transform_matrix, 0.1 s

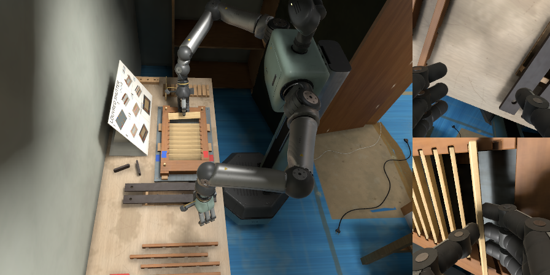R 511 -82 72, -4 51 -86, 0 -86 -51, 0, tips 0 -9 145, 23 8 146, 0 8 146, -23 8 146. L 454 505 135, 0 -1 -100, 36 -93 1, 72, tips 0 46 145, 23 -44 147, 0 -44 146, -23 -44 147. Base. Camera 565 969 1289, -11 -58 -81, -99 7 9
right matrix: 0.999 0.001 -0.045 0.511 0.024 -0.858 0.513 -0.082 -0.038 -0.514 -0.857 0.072; gripper: 0.000; thumb: 0.000 -0.009 0.145; index: 0.023 0.008 0.146; middle: 0.000 0.008 0.146; ring: -0.023 0.008 0.146
left matrix: 0.931 0.364 -0.004 0.454 0.364 -0.931 -0.007 0.505 -0.006 0.005 -1.000 0.135; gripper: 0.072; thumb: 0.000 0.046 0.145; index: 0.023 -0.044 0.147; middle: 0.000 -0.044 0.146; ring: -0.023 -0.044 0.147
base: 0.000 0.000 0.000

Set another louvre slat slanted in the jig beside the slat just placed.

right matrix: 0.999 0.001 -0.044 0.512 0.023 -0.858 0.514 -0.080 -0.038 -0.514 -0.857 0.070; thumb: 0.000 0.018 0.129; index: 0.023 -0.008 0.139; middle: 0.000 -0.007 0.139; ring: -0.023 -0.006 0.140
left thumb: 0.000 0.047 0.145; index: 0.023 -0.045 0.147; middle: 0.000 -0.044 0.147; ring: -0.023 -0.045 0.147
